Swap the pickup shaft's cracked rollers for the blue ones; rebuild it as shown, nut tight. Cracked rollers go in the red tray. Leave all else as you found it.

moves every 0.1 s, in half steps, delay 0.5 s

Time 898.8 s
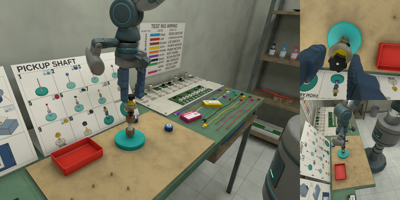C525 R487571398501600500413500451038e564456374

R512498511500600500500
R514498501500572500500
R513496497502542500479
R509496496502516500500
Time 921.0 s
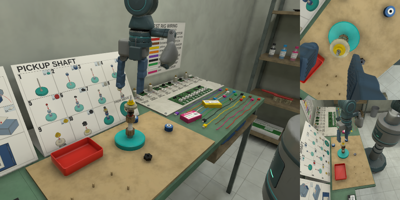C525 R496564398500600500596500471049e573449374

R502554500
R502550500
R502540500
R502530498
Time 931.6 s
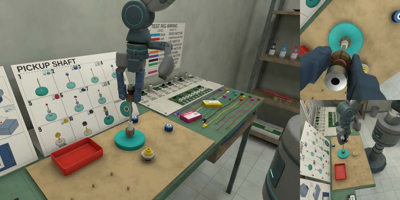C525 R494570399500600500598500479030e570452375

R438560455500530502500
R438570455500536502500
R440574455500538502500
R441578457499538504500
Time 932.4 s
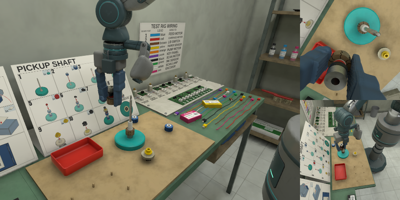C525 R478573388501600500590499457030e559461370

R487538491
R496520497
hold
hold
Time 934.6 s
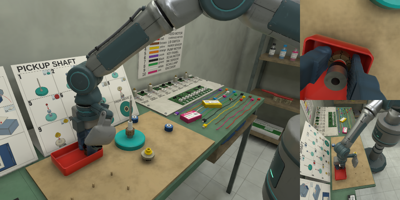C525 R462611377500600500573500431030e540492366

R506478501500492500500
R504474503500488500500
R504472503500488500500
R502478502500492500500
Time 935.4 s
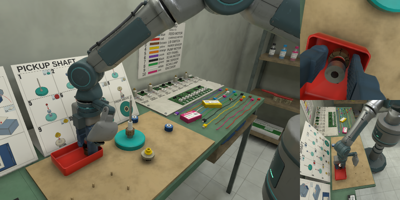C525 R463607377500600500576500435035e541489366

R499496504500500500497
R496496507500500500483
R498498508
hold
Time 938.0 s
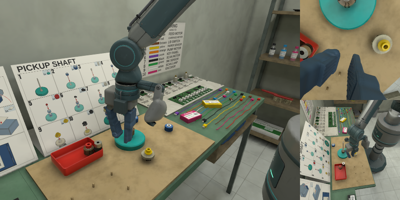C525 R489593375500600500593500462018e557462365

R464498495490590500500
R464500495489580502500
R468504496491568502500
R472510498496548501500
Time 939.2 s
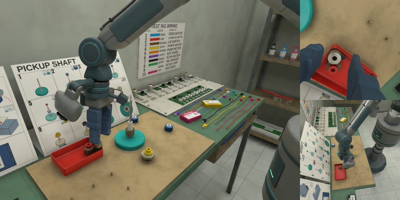C525 R467594372496599486466485407042e547477368

R502538500
R502528500
R502520500500500500500
R502512500
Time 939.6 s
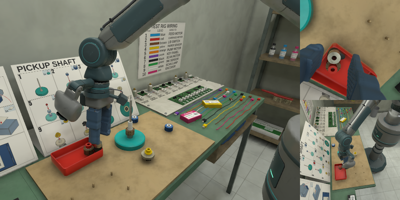C525 R467594372495599486467485407042e548476368

R504504503
R505498505
hold
hold
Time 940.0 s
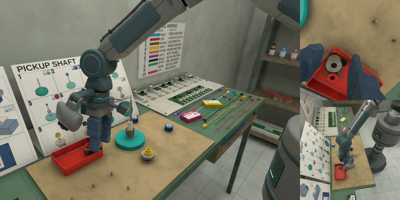C525 R467602372495599486467485407042e545480369

R502498500500500500488
hold
hold
hold
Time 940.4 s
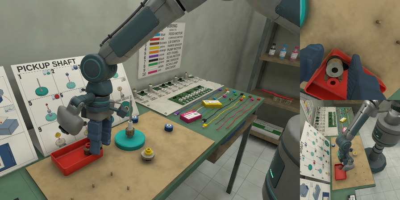C525 R467604373495599486467485407042e545482369

hold
hold
hold
hold
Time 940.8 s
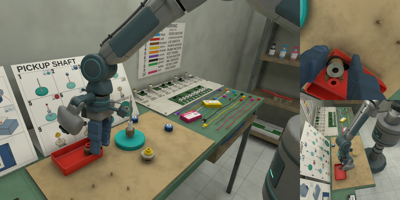C525 R467604373495599486467485407033e545482369

R504496503
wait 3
R504476499
R511458498
R535450497
R564454497500498500500
R589454496500496500500
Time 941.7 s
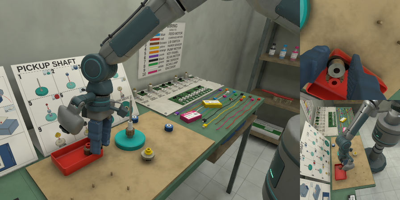C525 R467604373495599486467485407033e545482369

R603460494498494500500
R601470496
R587480495500496498500
R564494495
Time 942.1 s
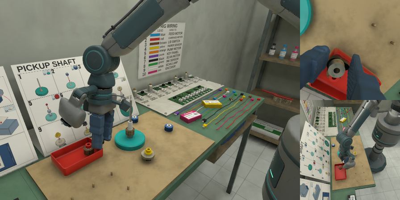C525 R470598373495599486467485407033e548475369

R546504497
R524504501
hold
R504498501
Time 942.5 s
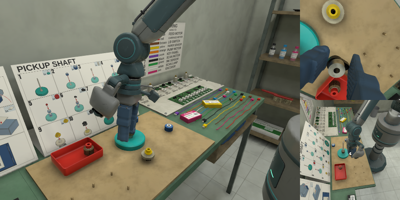C525 R490590371494599486470484406033e561459368

hold
R504500499
R514510501
R526522501
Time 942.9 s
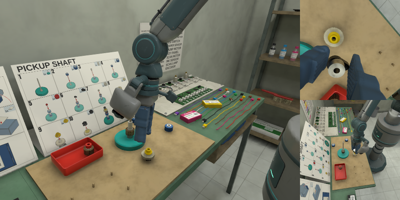C525 R500590371495599486471485406033e565454367

R532530502
R532534504
R522530504
R510524502
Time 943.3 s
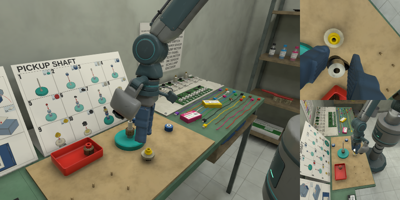C525 R501590371495599486471485406033e565454367

R504516501
R502512500
R502504500
hold
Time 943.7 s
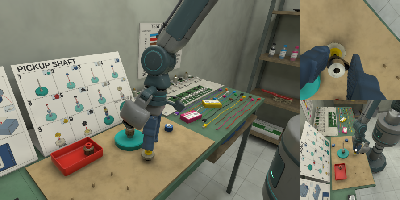C525 R507598371495599486471485406033e564456369

hold
hold
R502498500500500500510
hold
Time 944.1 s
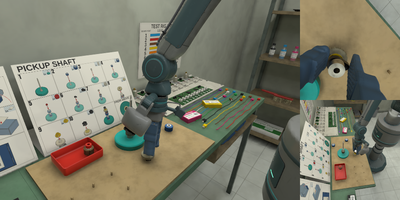C525 R507602371495599486471485406033e562458369

R504498501500500500506
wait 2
R502496500
R502494498
R500490498
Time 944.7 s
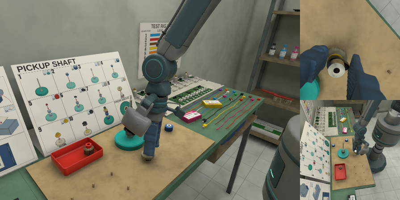C525 R507602371495599486471485406042e561458369

R502478498
R502456500
R498444502500498500500
R487446502500494500500
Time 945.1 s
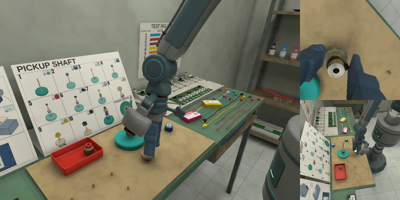C525 R508602371495599486471485406039e561458369

R464460505500480500500
R431472510500456500500
R409488514500434498492
R399500514500420498500
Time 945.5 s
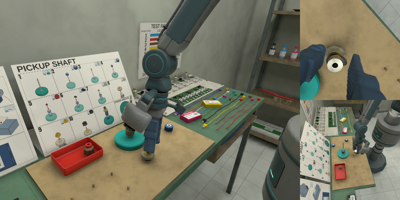C525 R507597371495599486471485406039e564455368

R399508514500414500500
R401516515500414502500
R410522512500426502500
R424528511500444502500
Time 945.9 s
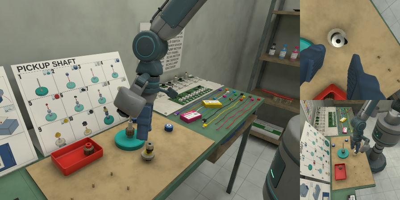C525 R499588372497599486488485402039e564455368

R443532509502464502500
R464532507502484502500
R483524503
R495510503
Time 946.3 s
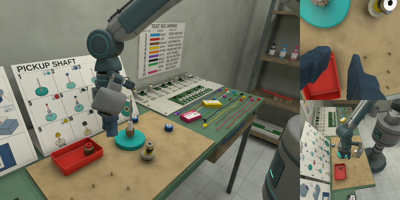C525 R476590376508599487548485414031e549474369

hold
hold
hold
R502510500500500500492
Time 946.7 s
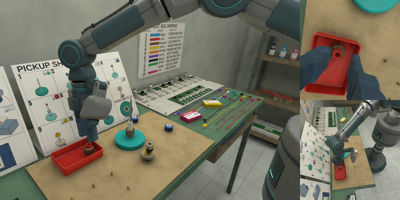C525 R463596377511599490571485432031e540492370

R502524502
R504526503
R504520503
R504512501
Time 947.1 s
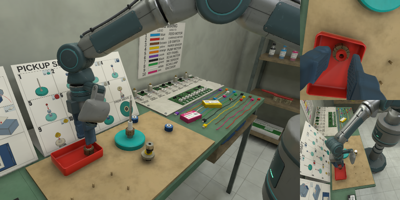C525 R462599378511599490572485432031e540494370

R502508500
R502502500
R502500500
R502498500500500502492
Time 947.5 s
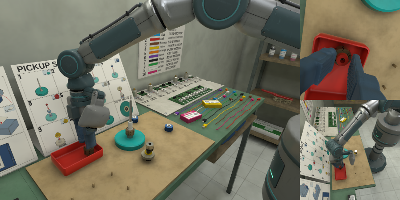C525 R461603378511599490572485432023e539497370

hold
R504498501500500500500
hold
hold
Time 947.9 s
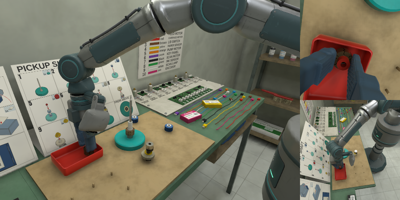C525 R461606378511599490572485432023e538498370

hold
R505472505
R507446514
R521428535500498500500
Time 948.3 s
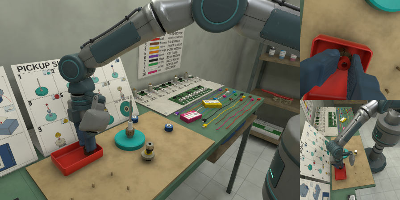C525 R461606378511599490572485432018e538498370

R537430557500496500500
R545438572500496500500
R551450582500494500500
R554464586500494500500
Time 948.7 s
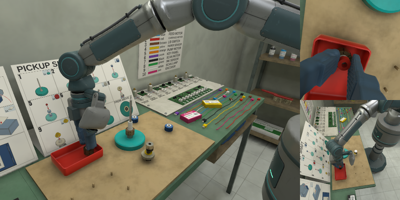C525 R461602379511599490572485432018e539497370

R555474591500494498500
R555486591500494498500
R555498591500494498500
R554516586500494498500
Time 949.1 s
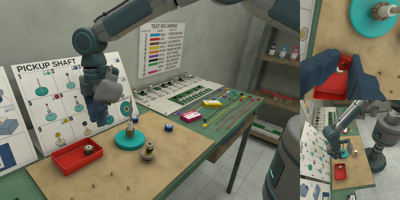C525 R469589392510599490574486434018e545484375

R549530579502494500500
R539544561502496500500
R527552540
R514550521
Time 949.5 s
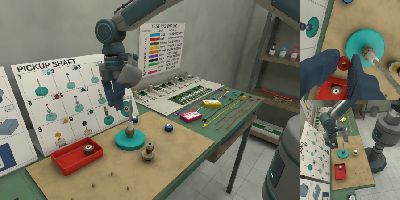C525 R481585411511599490577485437018e552477385

R507538507
R504520501
hold
hold
